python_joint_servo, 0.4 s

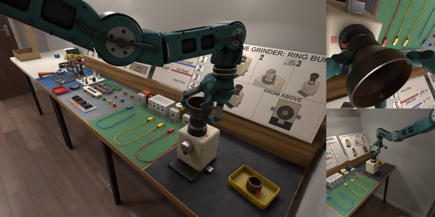R joints 20 53 42 -5 -94 -99, 617 -119 1050, 11 56 -82, 17 80 57, 80, tips 0 -49 152, 41 24 152, -42 24 152. Torso joints 835. Base. Camera 167 -449 1355, 57 65 -49, 75 -67 -1
arm.servo_j([0.350, 0.926, 0.730, -0.093, -1.649, -1.728])
arm.gripper.move(0.080)
arm.move_thumb(0.000, -0.049, 0.152)
arm.move_index(0.041, 0.024, 0.152)
arm.move_middle(-0.042, 0.024, 0.152)
torso.move(0.835)
base.move(0.000, 0.000, 0.000)

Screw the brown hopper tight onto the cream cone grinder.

arm.servo_j([0.348, 0.930, 0.678, -0.097, -1.599, -1.722])
arm.gripper.move(0.065)
arm.move_thumb(0.000, -0.030, 0.149)
arm.move_index(0.011, 0.008, 0.143)
arm.move_middle(-0.011, 0.008, 0.143)
